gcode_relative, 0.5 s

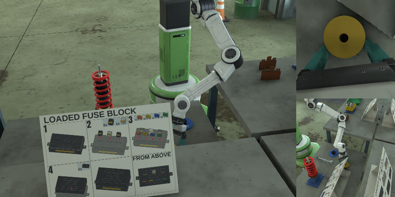R 778 -359 18, 24 -35 -91, -83 -56 -1, 94. Base. Camera 1956 -813 1079, -82 24 -53, 30 95 -4

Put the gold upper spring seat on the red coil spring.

G91 G1 X6.4 Y-6.0 Z0.4 A0.0 B-0.1 C-7.6 S94.0
